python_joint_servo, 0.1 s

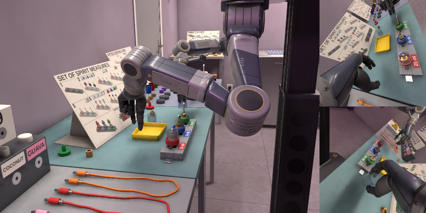R joints 75 64 -103 113 93 -67 -59, 326 -153 100, 0 0 -100, -7 100 0, 33, tips 15 22 124, 24 70 125, 6 70 125, -10 42 56, -22 42 51. L joints 87 52 -81 107 82 -82 -47, 393 270 133, 0 0 -100, -50 87 0, 46, tips 15 -16 124, 24 -77 125, 6 -77 125, -10 -40 66, -22 -39 60. Torso joints 657. Base. Camera 98 1115 447, 24 -93 -28, -97 -24 -4
right.servo_j([1.302, 1.124, -1.793, 1.974, 1.617, -1.178, -1.026])
right.gripper.move(0.033)
right.move_thumb(0.015, 0.022, 0.124)
right.move_index(0.024, 0.070, 0.125)
right.move_middle(0.006, 0.070, 0.125)
right.move_ring(-0.010, 0.042, 0.056)
right.move_little(-0.022, 0.042, 0.051)
left.servo_j([1.521, 0.900, -1.406, 1.862, 1.426, -1.435, -0.824])
left.gripper.move(0.046)
left.move_thumb(0.015, -0.016, 0.124)
left.move_index(0.024, -0.077, 0.125)
left.move_middle(0.006, -0.077, 0.125)
left.move_ring(-0.010, -0.040, 0.066)
left.move_little(-0.022, -0.039, 0.060)
torso.move(0.657)
base.move(0.000, 0.000, 0.000)

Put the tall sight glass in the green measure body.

right.servo_j([1.152, 1.174, -1.713, 2.011, 1.670, -1.212, -0.962])
right.gripper.move(0.018)
right.move_thumb(0.016, 0.036, 0.121)
right.move_index(0.023, 0.064, 0.124)
right.move_middle(0.007, 0.065, 0.123)
right.move_ring(-0.010, 0.043, 0.056)
left.servo_j([1.523, 0.899, -1.407, 1.862, 1.426, -1.435, -0.825])
left.move_index(0.024, -0.078, 0.125)
left.move_ring(-0.010, -0.040, 0.065)
left.move_little(-0.021, -0.039, 0.060)
